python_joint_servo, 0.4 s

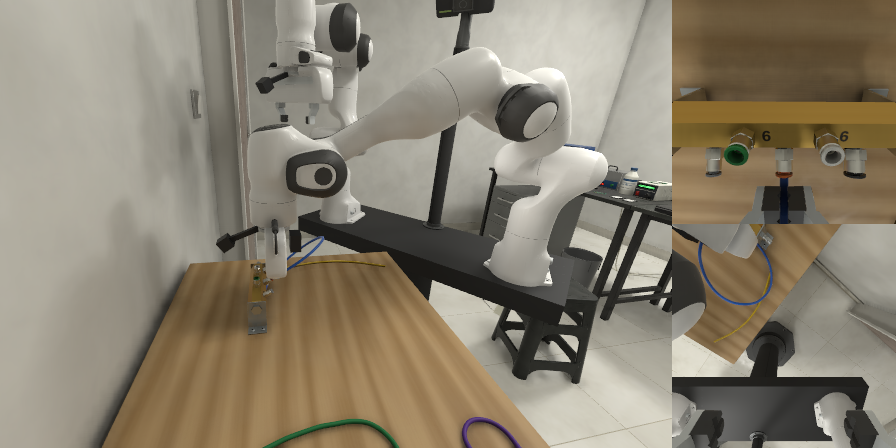R joints 21 -10 6 115 1 75 26, 512 -130 371, 0 0 -100, 0 -100 0, 80. L joints 8 49 28 79 -25 58 -176, 702 5 78, 0 0 -100, -61 -79 0, 5. Camera 1062 452 393, -73 -59 -35, -64 77 4
right.servo_j([0.361, -0.175, 0.101, 2.007, 0.018, 1.308, 0.456])
right.gripper.move(0.080)
left.servo_j([0.147, 0.858, 0.489, 1.376, -0.433, 1.008, -3.080])
left.gripper.move(0.005)

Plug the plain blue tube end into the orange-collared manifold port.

left.servo_j([0.147, 0.853, 0.491, 1.374, -0.429, 1.022, -3.082])
left.gripper.move(0.035)
